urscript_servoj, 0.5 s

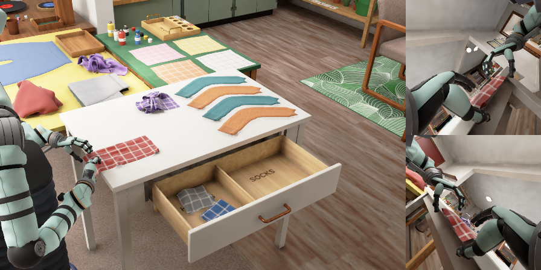R joints -5 38 -41 117 -15 6 32, 335 -56 854, 49 58 -65, 42 49 76, 58, tips 13 4 105, 18 74 106, 4 75 105. L joints -5 40 -42 117 -11 7 28, 336 61 855, 49 -59 -64, -41 49 -77, 57, tips 12 -4 105, 18 -74 105, 3 -74 105. Torso joints 288. Base. Camera -34 -1321 1853, 46 70 -55, 84 -54 2
servoj([-0.0951, 0.6703, -0.7222, 2.0411, -0.2596, 0.1093, 0.5523]) # right
rq_move(73) # right
set_thumb([0.013, 0.004, 0.105]) # right
set_index([0.018, 0.074, 0.106]) # right
set_middle([0.004, 0.075, 0.105]) # right
servoj([-0.0845, 0.6935, -0.7243, 2.0397, -0.1852, 0.1285, 0.4900]) # left
rq_move(74) # left
set_thumb([0.012, -0.004, 0.105]) # left
set_index([0.018, -0.074, 0.105]) # left
set_middle([0.003, -0.074, 0.105]) # left
set_torso([0.288])
set_base([0.000, 0.000, 0.0000])

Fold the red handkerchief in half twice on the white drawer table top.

servoj([-0.0970, 0.7093, -0.7171, 2.1155, -0.2326, 0.0527, 0.5807]) # right
rq_move(138) # right
set_thumb([0.013, 0.015, 0.105]) # right
set_index([0.018, 0.064, 0.106]) # right
set_middle([0.004, 0.063, 0.105]) # right
servoj([-0.0888, 0.7254, -0.7171, 2.1104, -0.1616, 0.0742, 0.5158]) # left
rq_move(137) # left
set_thumb([0.012, -0.014, 0.105]) # left
set_index([0.018, -0.062, 0.105]) # left
set_middle([0.003, -0.062, 0.105]) # left
